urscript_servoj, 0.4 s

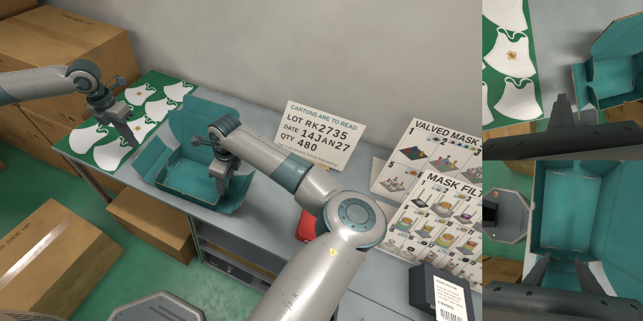R joints 97 23 -97 96 95 -85 -19, 610 -65 78, 2 -1 -100, 100 4 2, 60. L joints 96 56 -90 105 100 -83 52, 593 291 116, 5 -21 -98, 4 -98 21, 0. Torso joints 649. Base. Camera 245 -236 750, 57 19 -80, 41 -91 7
servoj([1.6985, 0.3981, -1.6938, 1.6840, 1.6597, -1.4871, -0.3317]) # right
rq_move(136) # right
servoj([1.6788, 0.9740, -1.5720, 1.8313, 1.7505, -1.4532, 0.9012]) # left
rq_move(255) # left
set_torso([0.649])
set_base([0.000, 0.000, 0.0000])

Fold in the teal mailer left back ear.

servoj([1.6791, 0.3978, -1.6962, 1.6719, 1.6609, -1.4738, -0.3523]) # right
rq_move(133) # right
servoj([1.6350, 0.9897, -1.5824, 1.8307, 1.7201, -1.4179, 0.8787]) # left
set_base([0.000, 0.000, -0.0001])
